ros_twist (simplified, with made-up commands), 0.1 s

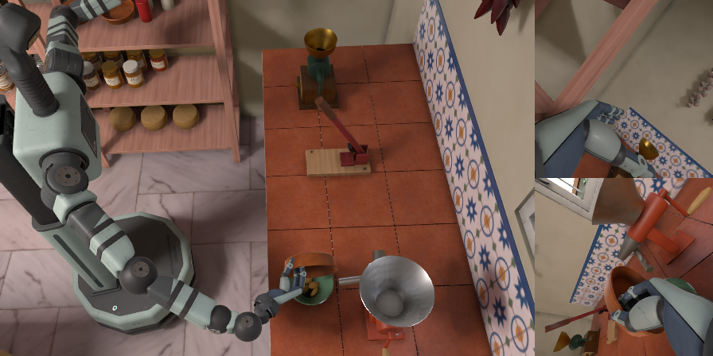R 604 -487 203, 36 90 23, 86 -22 -46, 0, tips 14 34 104, 18 48 104, 4 44 105, -10 42 101. L 526 454 371, 59 -80 4, -80 -59 -8, 81, tips 13 10 103, 18 -89 104, 3 -89 105, -11 -90 102. Camera 465 -966 1413, 9 52 -85, 98 -22 -3

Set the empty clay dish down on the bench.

right_twist: {linear: {x: 0.035, y: 0.091, z: -0.001}, angular: {x: -0.69, y: 0.11, z: 0.13}}
right_gripper: {position: 0.000}
right_thumb: {thumb_x: 0.000, thumb_y: 0.000, thumb_z: 0.000}
right_index: {index_x: 0.000, index_y: 0.000, index_z: 0.000}
right_middle: {middle_x: 0.000, middle_y: 0.000, middle_z: 0.000}
right_ring: {ring_x: 0.000, ring_y: 0.000, ring_z: 0.000}
left_twist: {linear: {x: 0.000, y: 0.000, z: 0.000}, angular: {x: 0.00, y: 0.00, z: 0.00}}
left_gripper: {position: 0.081}
left_thumb: {thumb_x: 0.000, thumb_y: 0.000, thumb_z: 0.000}
left_index: {index_x: 0.000, index_y: 0.000, index_z: 0.000}
left_middle: {middle_x: 0.000, middle_y: 0.000, middle_z: 0.000}
left_ring: {ring_x: 0.000, ring_y: 0.000, ring_z: 0.000}
